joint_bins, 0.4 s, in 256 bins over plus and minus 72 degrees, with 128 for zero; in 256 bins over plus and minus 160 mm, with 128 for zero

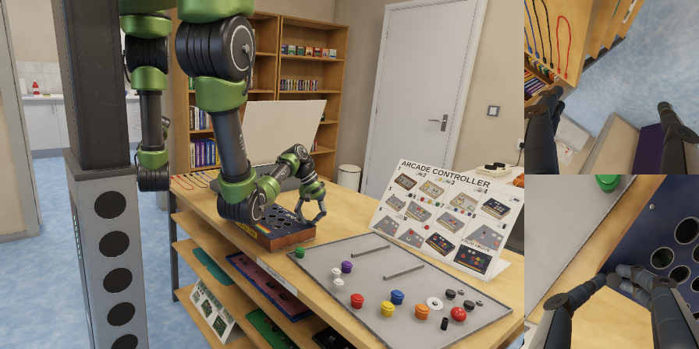R joints -28 12 93 -38 -94 -109, 526 -60 873, -1 1 -100, -65 76 1, 13, tips 0 -15 143, 12 14 145, -12 17 146. L joints 69 -9 126 -30 -114 -46, 165 595 941, 16 53 -83, -85 -36 -39, 126, tips 0 75 145, 12 -74 147, -12 -74 147. Torso joints 665. Base. Camera -235 -837 1366, 55 78 -29, 82 -57 4

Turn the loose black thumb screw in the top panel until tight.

128 131 123 128 117 143 30 128 114 134 128 139 131 128 142 133 128 128 128 128 128 128 255 128 128 128 128 128 128 128 128 128 128 128 128 128
